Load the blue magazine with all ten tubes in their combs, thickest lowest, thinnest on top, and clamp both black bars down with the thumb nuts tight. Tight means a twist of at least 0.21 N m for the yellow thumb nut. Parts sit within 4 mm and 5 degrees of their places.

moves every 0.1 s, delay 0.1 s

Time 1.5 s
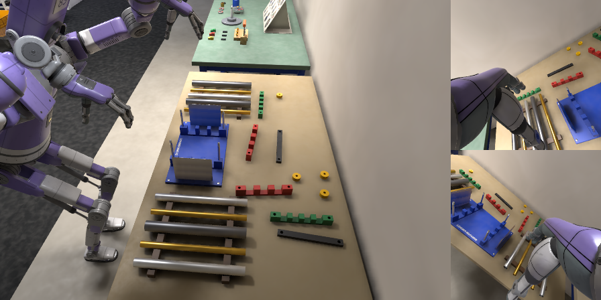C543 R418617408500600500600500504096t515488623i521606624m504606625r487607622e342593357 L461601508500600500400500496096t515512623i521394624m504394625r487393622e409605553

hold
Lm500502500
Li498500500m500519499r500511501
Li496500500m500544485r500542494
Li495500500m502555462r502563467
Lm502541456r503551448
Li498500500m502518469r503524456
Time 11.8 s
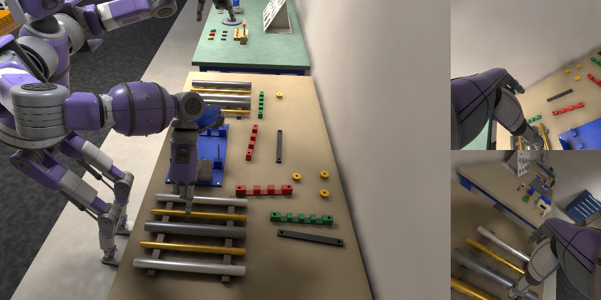C543 R476649368500600500490500400060t515495624i515597626m506544574r490540566e411581366 L492580486500600500400500498060t515505624i515403626m506456574r490460566e441580537

R500547500t500512500i500492499 L499552527500476500500t500488500i500508499e488505533
R499538500t500514500i500488500 L499554528500475501500t500486500i500512500e488500527
R500524500t500511500i500487500 L499554528499475500500t500489500i500513500e487495524
R500512500t500508500i500493500m500500499 L499556529499475500500t500492500i500507500m500500499r500500499e490498518
R499504500t500499500i500499500m501500500 L499556529500475500500t500501500i500501500m501500500r500500499e495511512
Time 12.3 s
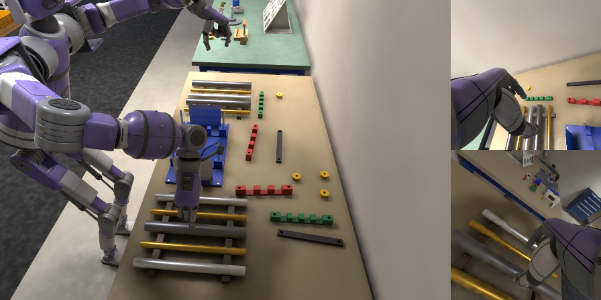C543 R476672368500600500490500400032t515514624i516580625m506544574r490540566e415591368 L491608501500600500411500454032t515486624i516420625m506456574r490460566e434581554

Rt500499500i500498500m500500501 L500555528500475500500t500501500i500502500m500500501e499521507
Rt501511498i501486498m500500499r500500498 L500554528500475500500t501489498i501514498m500500499r500500499e499525506
Rt500501500i500499500m499500500r500500501 L499554528500475500500t500499500i500502500m499500500r500500501e500526503
Rt499500500r500500501 L499554527500475500500t499500500r500500501e500526501
Rt499495501i499507501m500500501r500500501 L499555527500476501500t499505501i499493501m500500501e500526499
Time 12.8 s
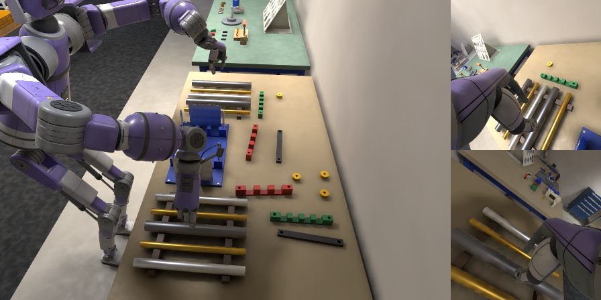C543 R475672368500600500490500400020t516522624i516570624m506544573r490540565e415592368 L491639517500600500442500418019t516478624i516431624m506456573r490460565e433592558

L500552527500477500500e500525498
L499550526501478500500e500525496
L499545523501480500500e500522495
L500532516500485499500
L500520510500491499500
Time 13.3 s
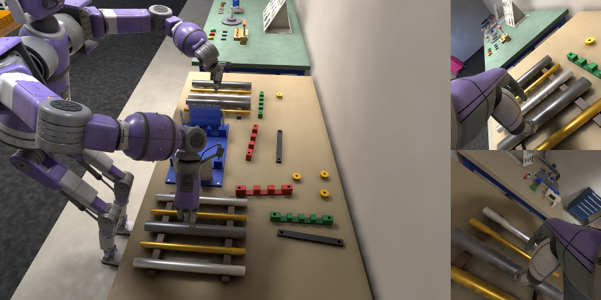C543 R475672368500600500490500400028t515517625i515577625m506544574r490540566e415592368 L491667531499600500482500402028t515483625i515424625m506456574r490460566e433605557

L500509505500496500500
hold
hold
hold
L500508500
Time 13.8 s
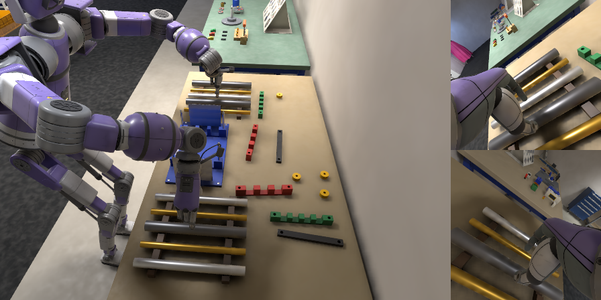C543 R475672368500600500490500400028t515517625i515577625m506544574r490540566e415592368 L491673534500600500491500400028t515483625i515424625m506456574r490460566e433608556

L500517500
L500525500
L501527499t500496500i500503500
L500524500t500494500i500505500
L500518500t500494500i500505500
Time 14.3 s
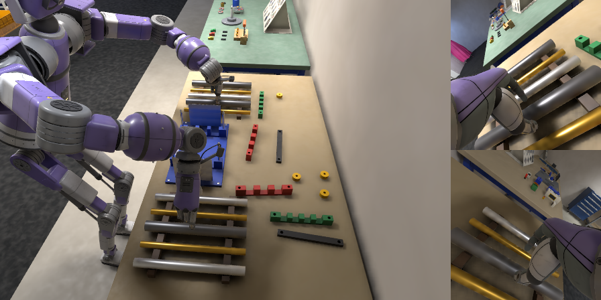C543 R475673368500600500490500400028t515517625i515577625m506544574r490540566e415592368 L491684534499600500491500400025t515481625i515425625m506456574r490460566e433613554

L500510499t500495500i500505500
L500504500t500495500i500505500
Lt500496500i500505500
Lt500498500i500506500
Lt501492498i501508498m500500499r500500499
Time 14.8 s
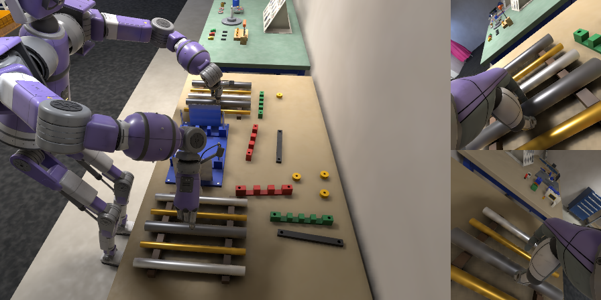C543 R475672368500600500490500400028t515517625i515577625m506544574r490540566e415592368 L491687534500600500491500400016t515475625i515431626m506456574r490460566e433615553

L500499500t501482495i502517495m500500497r500500497
L500491500t502475492i503523492e501492502
L500481499m500500497r500500497
L500466496500502499500t502475492i503524492m500500497r500500497
L499456492500504500500m500500497
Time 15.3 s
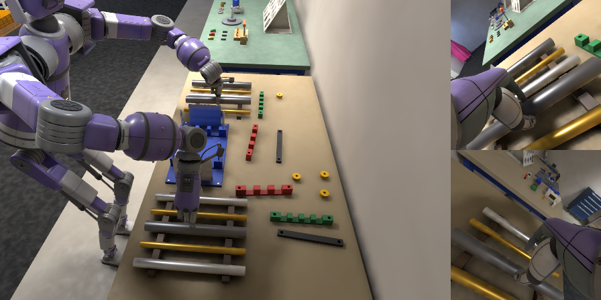C543 R475673368500600500490500400028t515517625i515577625m506544574r490540566e415592368 L491682534500600500490500400014t515473624i515432625m506456571r490460563e433613554

L499452487500508500500m500500497r500500497
L499453479500513500500e503477503
L499459470500518500500m500500497r500499497e505478498
L498466462500522501500e506483494
L497476458500524501500m500500497r500499498e507488490
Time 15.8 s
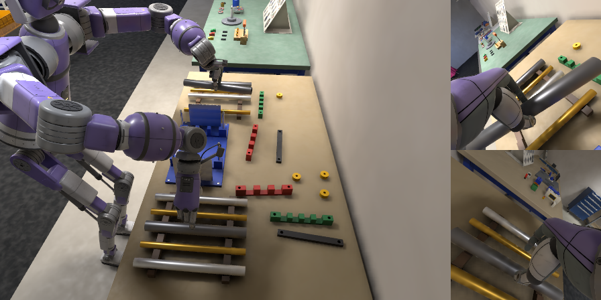C543 R475673368500600500490500400028t515517625i515577625m506544574r490540566e415592368 L490658522501600500466500406014t515474624i515433625m506456566r490459558e434602556

L497484456500525500500e507491488
L498490456500526500500m500499498r500499498e507494487
L497495456500526500500e507497486
L497498457500526500500e506498487
L497499456499526500500e506498486
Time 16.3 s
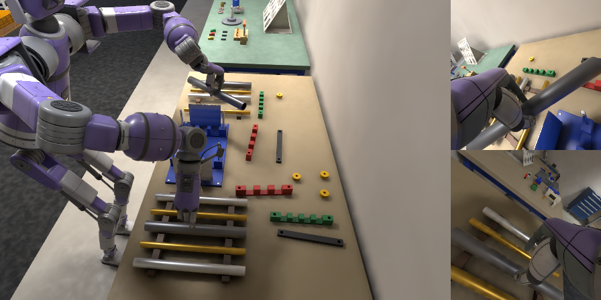C543 R475673368500600500490500400028t515517625i515577625m506544574r490540566e415592368 L488652498500600501426501433014t515474624i515433625m506455563r490458556e437598550

L497501456499526500500e506499485
L497501456500526500500e506499484
L497500456500526500500e506499484
L497500457499525500500e505500484
L498500459499524500500e504500485
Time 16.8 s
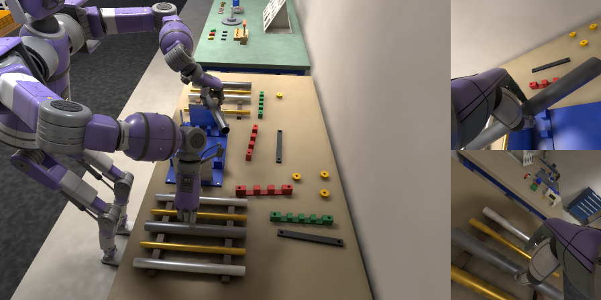C543 R475673368500600500490500400028t515517625i515577625m506544574r490540566e415592368 L487653474500600501403500476014t515474624i515433625m506455563r490458556e441597541

L498499462499523500500e504500485
L498500471500518500500e503501488
L499499482500511500500e502500493
L499499491499505500500e501500497
hold
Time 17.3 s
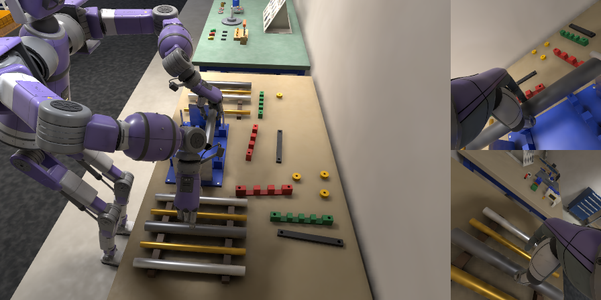C543 R475673368500600500490500400028t515517625i515577625m506544574r490540566e415592368 L486653458500600501400500509014t515474624i515433625m506455563r490458556e443597533

L500498500
hold
R500502500 L500500500
R500509500 L500507500500501500500
R500517500 L499516501
